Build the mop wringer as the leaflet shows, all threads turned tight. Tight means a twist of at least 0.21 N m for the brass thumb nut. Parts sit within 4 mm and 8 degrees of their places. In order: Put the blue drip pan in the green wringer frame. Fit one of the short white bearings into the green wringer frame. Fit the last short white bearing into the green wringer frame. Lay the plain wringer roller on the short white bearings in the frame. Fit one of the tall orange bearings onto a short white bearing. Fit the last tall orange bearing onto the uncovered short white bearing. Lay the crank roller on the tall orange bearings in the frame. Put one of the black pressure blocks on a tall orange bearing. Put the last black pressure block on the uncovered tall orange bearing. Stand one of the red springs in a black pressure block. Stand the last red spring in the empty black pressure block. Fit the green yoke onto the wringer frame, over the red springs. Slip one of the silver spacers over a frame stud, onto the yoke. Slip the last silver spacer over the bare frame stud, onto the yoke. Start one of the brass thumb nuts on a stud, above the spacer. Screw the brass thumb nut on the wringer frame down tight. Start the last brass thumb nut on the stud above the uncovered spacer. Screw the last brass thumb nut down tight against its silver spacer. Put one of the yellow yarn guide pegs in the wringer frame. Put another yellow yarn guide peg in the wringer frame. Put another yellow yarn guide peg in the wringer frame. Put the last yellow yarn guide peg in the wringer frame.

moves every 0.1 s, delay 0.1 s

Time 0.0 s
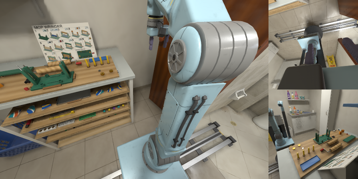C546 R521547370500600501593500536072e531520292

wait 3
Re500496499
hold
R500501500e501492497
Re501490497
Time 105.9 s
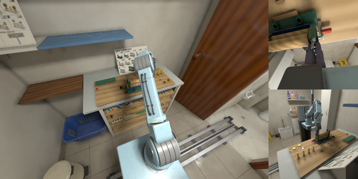C546 R527641437500600500593500537007e513565360

R500505500
R500506500
R500505500
R500503500
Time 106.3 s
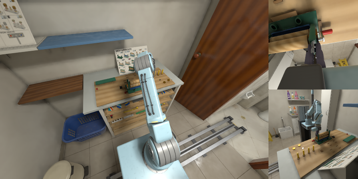C546 R527643437500600500593500537007e513566361

hold
hold
R500500500
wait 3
R500500500500500500510
R500500500500500500508
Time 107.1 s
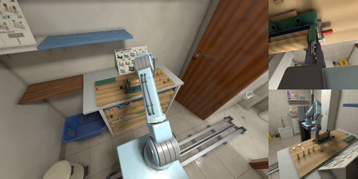C546 R527643437500600500593500537007e513566361

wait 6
R501500500
hold
hold
R499500500
R498499499
R498488499
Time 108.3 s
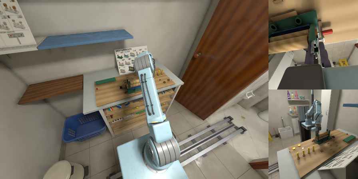C546 R527643436500600500593500537015e513566361

R499474500
R499464500
R498462500500500500505
R488466498499500500500
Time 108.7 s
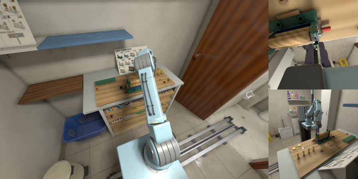C546 R526634436500600501593500537015e513562358

R475475496498501499500
R459488494496502499500
R451500492494503498500
R447509491493504498500
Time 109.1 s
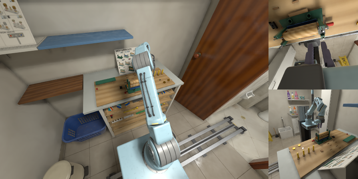C546 R519623435501600499593500536020e510560355

R448512491494504498500
R448513491494503498500
R448513491494503498500e472522503
R447515491494504498500
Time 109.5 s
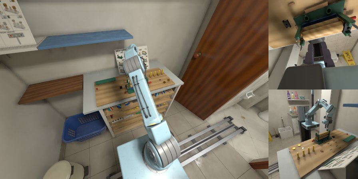C546 R493627430504599488595500530020e498566356

R447516490494504499500
R450520491494503499500
R455525492494503499500
R467532494496502499500
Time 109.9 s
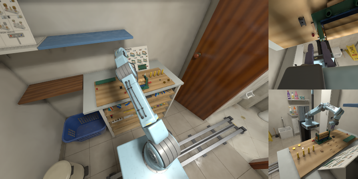C546 R471634426506598479597500525020e488578358

R481537497498501500500
R491539499
R498538500
R501530500
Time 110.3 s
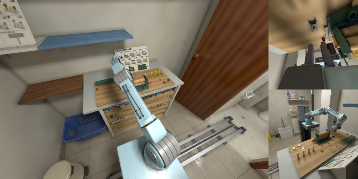C546 R461650424506597475597500523020e483590360

R501522500
R500512500
hold
hold
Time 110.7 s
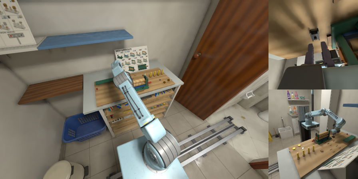C546 R461660424506597475597500523020e482593361

hold
R501507500
R502514499
R503515499
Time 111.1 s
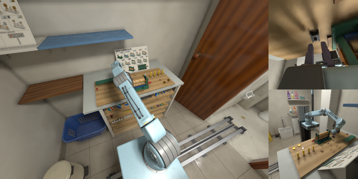C546 R461662424506597475597500523020e482594361

R503509500
R502505500
hold
hold
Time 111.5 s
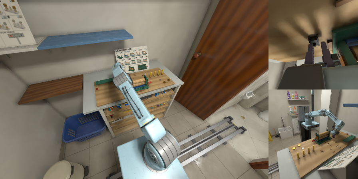C546 R462666424506597475597500523020e482595361

R500500500500500500480
hold
hold
hold
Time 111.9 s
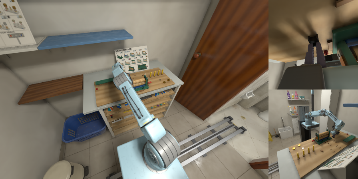C546 R462666424506597475597500523007e482595361

hold
hold
R500488500
R500475501
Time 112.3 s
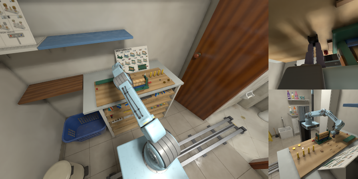C546 R462666424506597475597500523006e482595361

R501463501
R503457501500499500500
R506452501500498500500e505482496
R511451501500497500500
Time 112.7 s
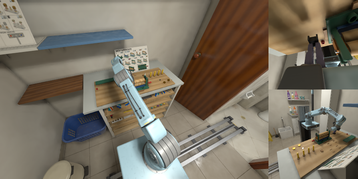C546 R463649424506597475597500524006e484588360

R518454502499497500500
R526458503499496500500
R534466504500496500500
R540472504500497500500
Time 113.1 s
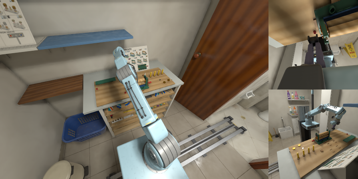C546 R472629425507597475596500529006e489580359

R546479505500497500500
R548486505499497500500
R547492505499497500500
R543496505500497499500
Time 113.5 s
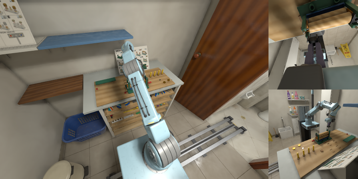C546 R489621427508597475595501533006e498572359

R531502503
R518506501
R508507501500500500500
hold
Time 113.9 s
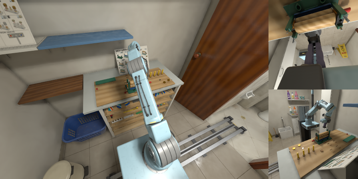C546 R504622429509597475594500535006e504569360

hold
hold
B500504500
B500516500
B500531500
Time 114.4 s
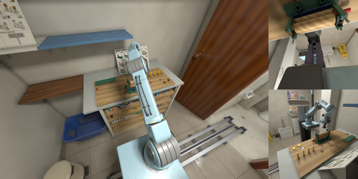C546 R504623429509597475594500535006e504569360

B500544500
B500550500
B499550500
B499542500
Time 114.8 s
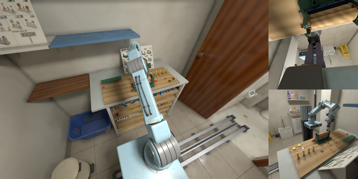C546 R504622429509597476594500535006e507569361

B500529500
B500513500
hold
hold
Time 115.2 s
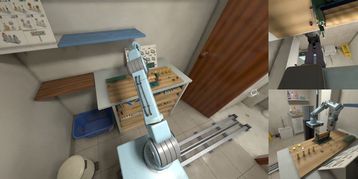C546 R504622429509597476594500535006e504569360

hold
hold
hold
R511502501500499500500
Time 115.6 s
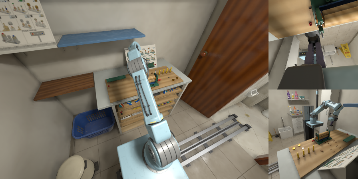C546 R504622429509597476594500535006e504569360

R521504502500498500500
R520509502
R511514502500499500500
R504511501
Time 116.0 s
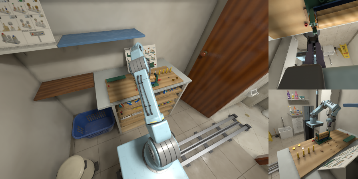C546 R510625430509597476593500537006e507569361

hold
hold
hold
R500508499
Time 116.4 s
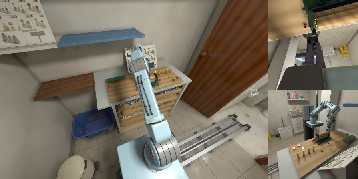C546 R511627430509597476593500537006e507570361

R500515499501500501500
R500516500
R500512500
hold
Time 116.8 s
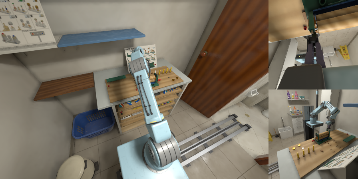C546 R511633430509597476593501537006e507570361

hold
R500500500
hold
hold
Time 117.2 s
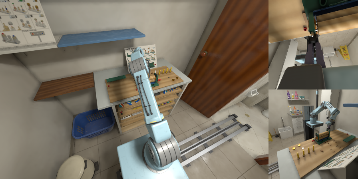C546 R511634430509597477593501537006e506570362

hold
R500501500
R500503500
R501505500
R501506500500500499500
R500505500
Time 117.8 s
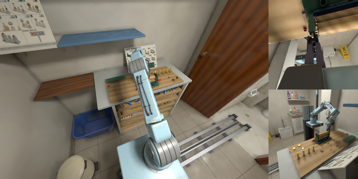C546 R511635430509597477593501537006e506571362

R499505500
R500505500
R500506500
R500506500
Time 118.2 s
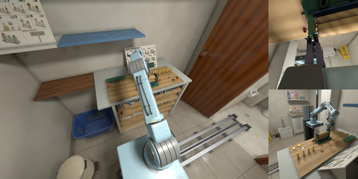C546 R511637430509597476593500537006e506571362

R500506500
R500506500
R500506500
R500506500
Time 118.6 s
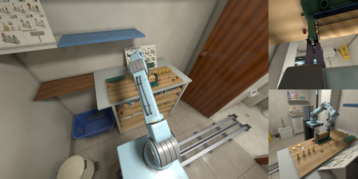C546 R511640430509597476593500537006e506572363

R500505500
R500505500
R500505500
R500504500
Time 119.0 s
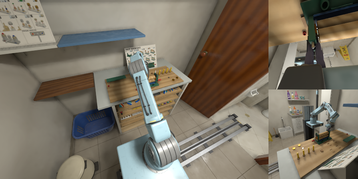C546 R511642430509597476593500537006e505573363

hold
hold
R500501500500500500510
R500501500500500500508
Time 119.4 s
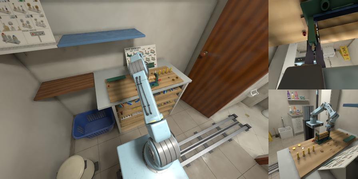C546 R511643430509597476593500537006e505573363

hold
R500500500
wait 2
R499499499
R498497499
R498486499
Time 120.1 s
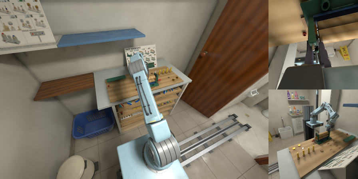C546 R511643430509597476593500537015e505573363

R497475500
R490472500501500501500
R479477500502500501513
R463488500505500502500
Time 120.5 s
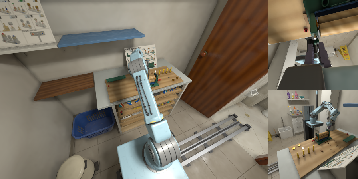C546 R509635429509597477593500537015e505570361

R451500500508500503500
R445509499510500504500e471496485
R445513500511500504500
R445515500511500504500
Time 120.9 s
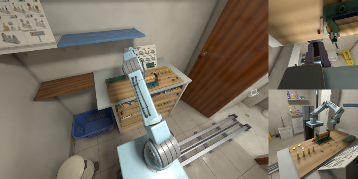C546 R490633429505599487593500537015e496568356

R446515500511500504500
R445515500512500505500
R446515500512500505500
R447515500511500504500
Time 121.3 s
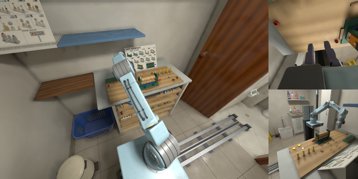C546 R466639429498600504593500537028e485568350

R446517500511500504500
R447519500511500504500
R450522500511500504500
R455528500510500504500
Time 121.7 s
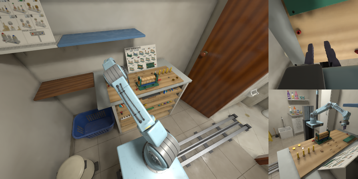C546 R442647428492598520593500537028e474573345

R462532500508500503500
R476528500505500502500e483522497
R489522500
R497512500
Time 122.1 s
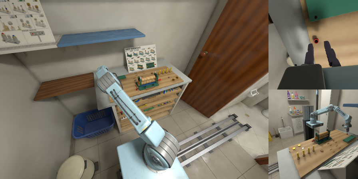C546 R426659428488594531593500537028e465583343

hold
hold
hold
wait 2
R501507502
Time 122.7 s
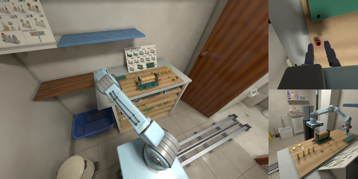C546 R425662428487594532593500537028e464585343

R502515503
R503516503
R503511501
R502506500
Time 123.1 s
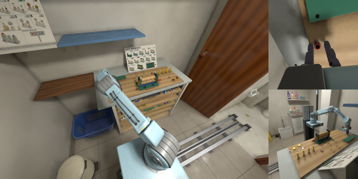C546 R426667429487594532593500537028e464588345

hold
hold
R500499500500500500472
hold
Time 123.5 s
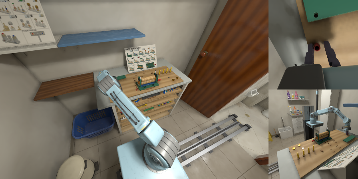C546 R426669429487594532593500537028e464589345

hold
hold
hold
hold
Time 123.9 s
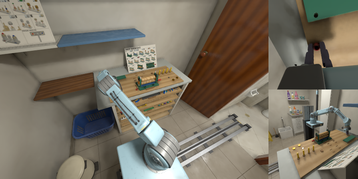C546 R426669429487594531593500537016e464588345

R501488500
R502473500
R507459500
R513454500
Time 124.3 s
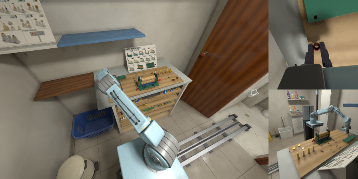C546 R427663429487594532593500537016e465585344

R523455500
R531460500
R539466500
R545472500
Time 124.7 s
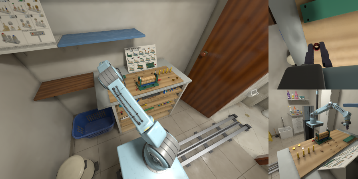C546 R436644429487594532593500537016e472571341

R549479500
R551484500500501500500e524475497
R551489500
R553492500
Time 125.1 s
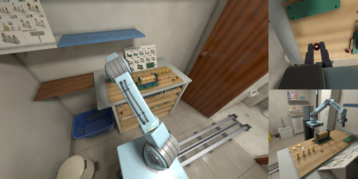C546 R456634429487594532593500537016e483558340

R553495500
R553495500499500500500
R553495500
R554495500
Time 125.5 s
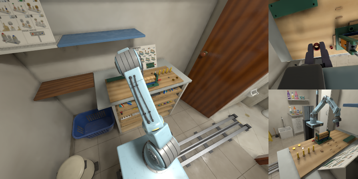C546 R479631430487594532593500536016e495550340

R552497499
R550500500
R541507500
R528514500e511502507
